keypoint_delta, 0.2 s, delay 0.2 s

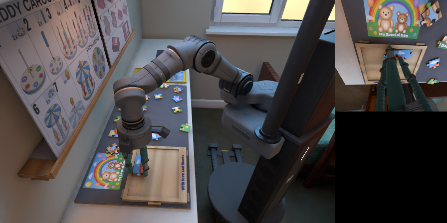R -92 595 455, 1 100 -1, -68 2 73, 46. Base. Camera 633, 0 61 79, 100 -1 0

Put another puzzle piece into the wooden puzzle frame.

R499500499488501508505499498 B500500500
